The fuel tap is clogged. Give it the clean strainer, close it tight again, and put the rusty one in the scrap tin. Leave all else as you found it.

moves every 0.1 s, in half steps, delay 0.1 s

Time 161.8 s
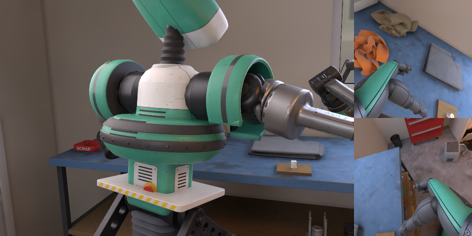C510 R627561491519568571569542442096t515488623i521606624m504606625r487607622l472604602e597540390 L546567574582557492518462409096t515512623i521394624m504394625r487393622l472396602e439577554

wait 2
Li501500500r500511501l500502501
Li502500500m501500500r500542494l502524507
Li502500500m502500500r502563467l506554496
Lr503551448l507561468
Ll505539455
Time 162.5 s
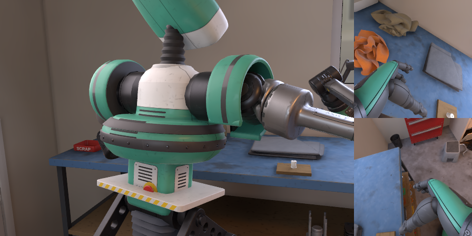C510 R627561491519568571569542442096t515488623i521606624m504606625r487607622l472604602e597540390 L546567574582557492518461409096t515512623i523395624m505394625r488437613l474423609e439577554

Ll501511465
Ll500500486
Li501502501r500499495l500499493
R497500506503500503500 L504500501503502503500t500494501i500509501m500506500
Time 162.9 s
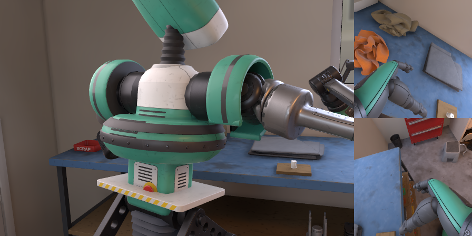C510 R627561491519568571569542442096t515488623i521606624m504606625r487607622l472604602e597540390 L546567574582557492518461409096t515512623i523394624m506394625r490461571l478462563e439577554

R493502516506500508500 L510498504509506505500t500489501i500514501m500512500
R487504531516500518500 L521496506514512511500t500489501i500512500m500512500
R476504546525500529500 L531496508522518518500t500488500i500510500m500512500
R463502559532500539500 L537496505530528526500t500487500i500504500m500512500
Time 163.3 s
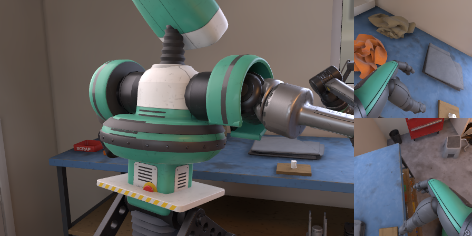C510 R626562494515564575566550444096t515488623i521606624m504606625r487607622l472604602e598538391 L548567575579561492515467407081t515502624i523408626m506404625r490460566l478461559e442575556

R455496565537502546500 L540494499539538531500t500494500i500504500m500506500
R449490562540506551500 L535492489543548538500t500494500i500504500m500505500
R449484557540508554500 L526492478544554541500i500504500
R453478552538510556500 L515492470542560540500t500494500i500501500m500503500r500500499
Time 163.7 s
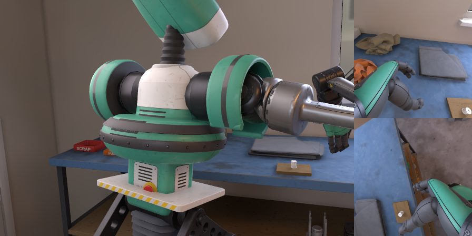C510 R616561507500546589544580459096t515488623i521606624m504606625r487607622l472604602e600534393 L556566574561579492493494400063t515492624i523414626m506414625r490460566l478461559e450569563

R462472552534512557500 L506494464541566536500t501483499i500507500m500509499r500500497l501499498e496458527
R469466550533514559500 L499496463536570529500t500496500i500502500m500502500r500500499l501500500e481460523
R474462550531514560500 L495496468532574522500t500504500i501500500m501499500r500500501l500500501
R474458542530516561500 L495496473529580516500
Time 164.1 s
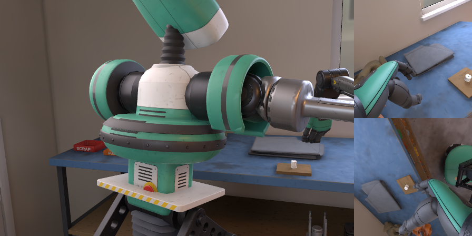C510 R609556517495524597509597476096t515488623i521606624m504606625r487607622l472604602e602529395 L557566569537593495454514412046t516481624i523419626m506421625r490460565l479461558e451561569

R470454532527518562500 L501494482527584509500i500498500
R467454521526518560500 L504496487523586505500m500499500
R468454516524518562500e496522493 L505496491520586502500t500501500
R478452515523518563500 L508496494518586501500
